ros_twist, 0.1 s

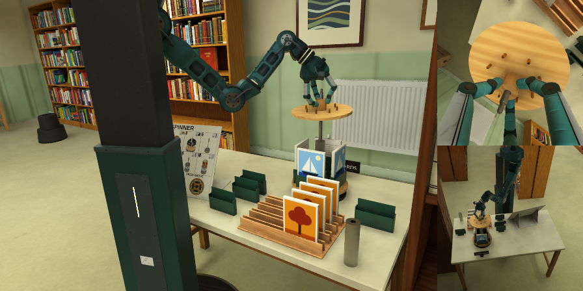R 301 -498 1084, 21 -20 -96, 21 97 -15, 28, tips 0 -24 153, 18 11 150, -19 11 152. Base. Camera -884 -548 1333, 88 34 -32, 33 -94 -8

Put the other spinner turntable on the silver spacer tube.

twist: {linear: {x: 0.004, y: 0.006, z: -0.060}, angular: {x: -0.29, y: -0.44, z: 0.00}}
gripper: {position: 0.014}
thumb: {thumb_x: 0.000, thumb_y: 0.000, thumb_z: 0.000}
index: {index_x: 0.013, index_y: -0.004, index_z: 0.013}
middle: {middle_x: 0.000, middle_y: 0.000, middle_z: 0.000}
cmd_vel: {linear: {x: 0.000, y: 0.000}, angular: {z: 0.00}}
